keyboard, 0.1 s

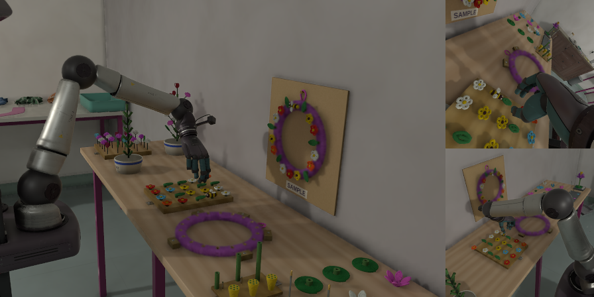R -62 459 1309, 0 100 0, 49 0 -87, 28, tips 15 25 124, 24 68 126, 6 68 125, -10 40 66, -21 39 60. Base. Camera 557, 1 26 96, 100 -3 0

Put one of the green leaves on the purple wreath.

> d1 f17 s2
